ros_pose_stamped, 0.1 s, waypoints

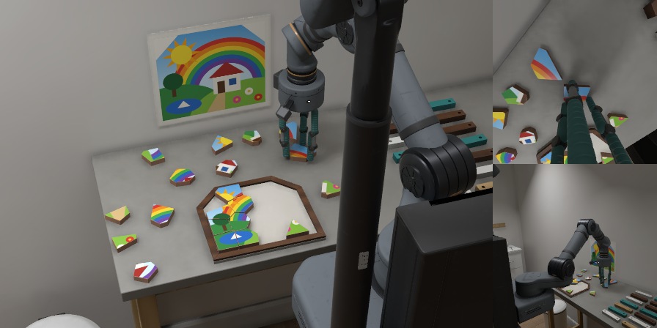R 605 16 804, 0 0 -100, -2 -100 0, 49. Base. Camera -728 488 1947, 74 -19 -64, -27 -96 -2
pose: {position: {x: 0.6048, y: 0.0163, z: 0.8045}, orientation: {x: 1.000, y: -0.010, z: 0.002, w: 0.001}}
gripper: {position: 0.0486}
base: {forward: 0.0000, left: 0.0000, turn_left: 0.000}

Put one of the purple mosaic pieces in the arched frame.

pose: {position: {x: 0.6048, y: 0.0163, z: 0.8151}, orientation: {x: 1.000, y: -0.006, z: 0.003, w: 0.000}}
gripper: {position: 0.0396}
base: {forward: 0.0005, left: -0.0001, turn_left: 0.000}
